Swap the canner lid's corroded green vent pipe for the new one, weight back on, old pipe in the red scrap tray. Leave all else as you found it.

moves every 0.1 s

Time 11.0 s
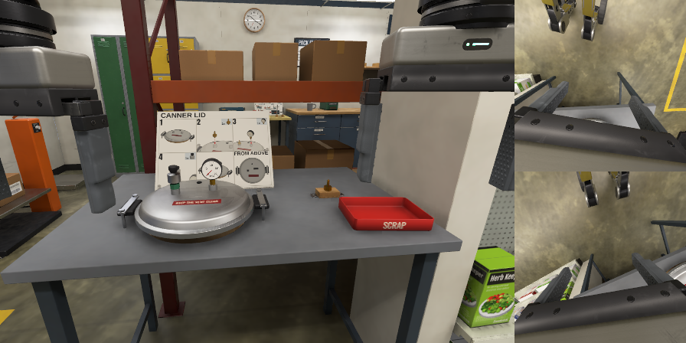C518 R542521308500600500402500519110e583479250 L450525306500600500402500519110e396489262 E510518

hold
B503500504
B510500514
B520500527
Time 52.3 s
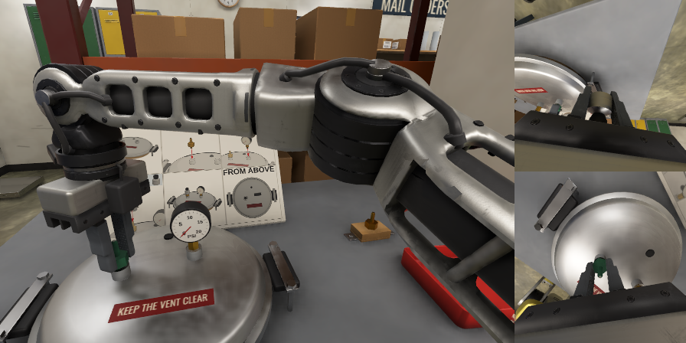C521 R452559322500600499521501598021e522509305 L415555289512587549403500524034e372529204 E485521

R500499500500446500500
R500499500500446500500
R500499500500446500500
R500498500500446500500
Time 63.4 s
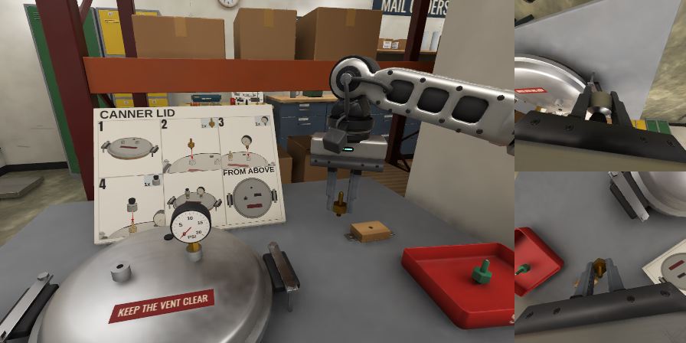C521 R535554349501600500404500527021e589517305 L415555289512587548403500524034e372529204 E485521

R457485467500475500500e482490506
R457485466499475500500e479488506
R457485466499475500500e475487506
R457484467500475500500
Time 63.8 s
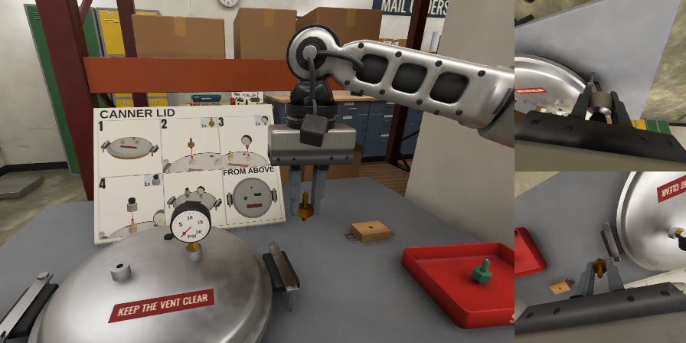C521 R516548334501600501401501489021e580512307 L415555289512587548403500523034e372529204 E485521

R457484467500476500500
R457485466499476501500e468482501
R456485467499475501500e466478497
R455486470500474500500e461482498
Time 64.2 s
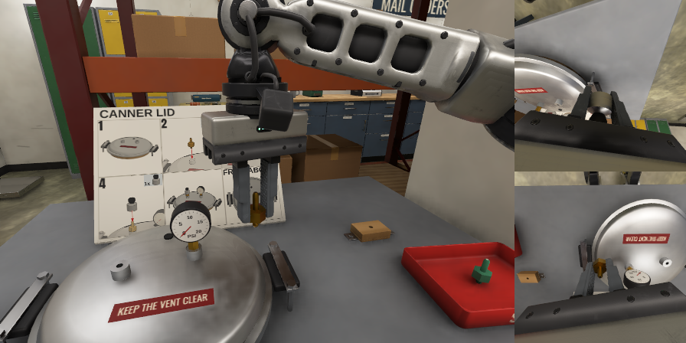C521 R497541320500600500411500454021e566504308 L415555289512587548403500523034e372529204 E485521

R452489475500474500500e456490500
R449496486500475501500e451497500
R446502498500477501500e447502498
R446507509500479500500
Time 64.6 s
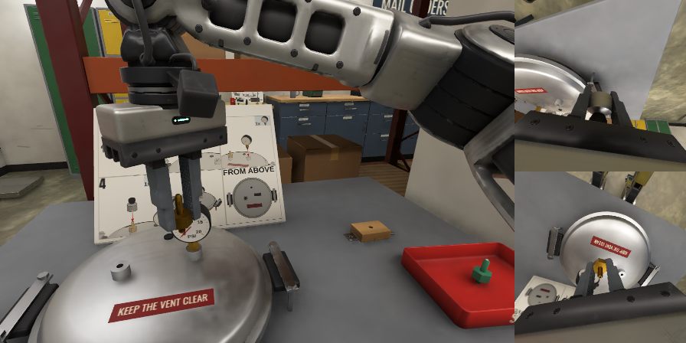C521 R475539314500600500434500425021e545502308 L415555289512587548403500523034e372529204 E485521

R448511517500480500500
R453519519500482501500
R460526518501485501500
R475529512501491501500
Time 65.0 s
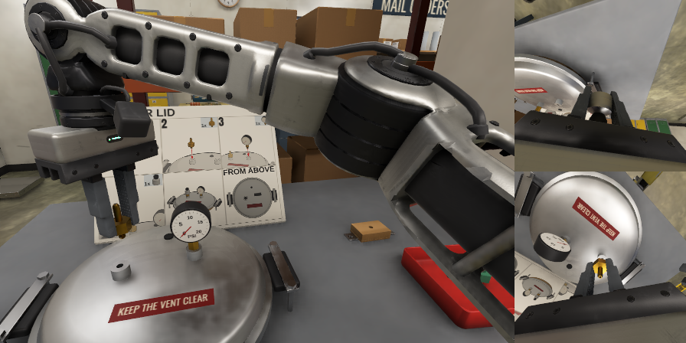C521 R455546320500600499457500410021e523509305 L415555289512587548403500523034e372529204 E485521

R490527506
R499517503
hold
R500500500
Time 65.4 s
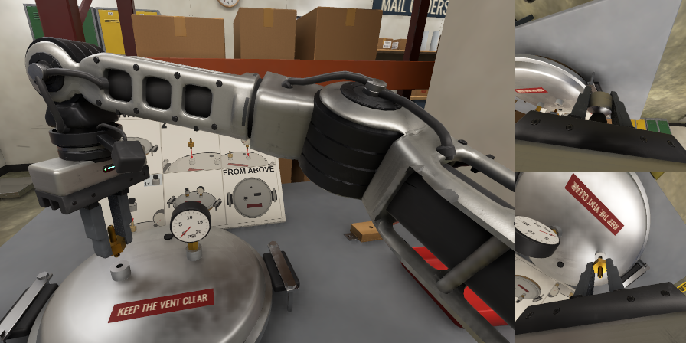C521 R452554322500600500459500409021e522513306 L415555289512587549403500524034e372529204 E485521

hold
R500500500
R500505500
R501510500
R501510500
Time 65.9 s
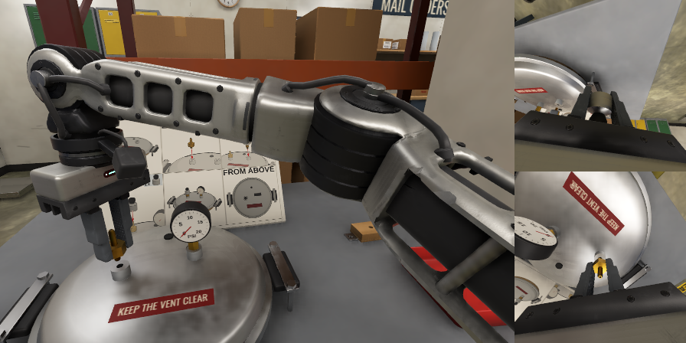C521 R452556322500600500459500409021e522514307 L415555289512587549403500524034e372529204 E485521

R500507500
R500505500
R500505500
R500505500
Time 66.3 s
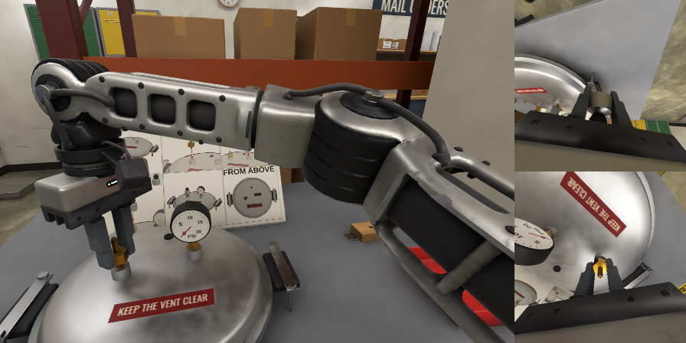C521 R452558322500600500459500409021e522515307 L415555289512587549403500524034e372529204 E485521

R500505500
hold
hold
R500502501500522500500
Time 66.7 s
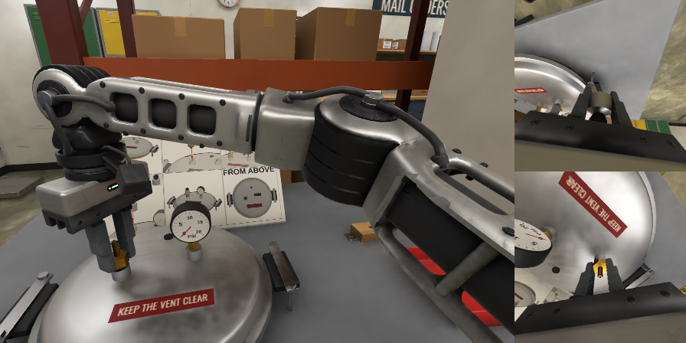C521 R452559322500600500459500409021e522515308 L415555289512587549403500524034e372529204 E485521

R500502501500545500500
R500502501500555500500e500492497
R500502501500557500500
R500502501500557500500
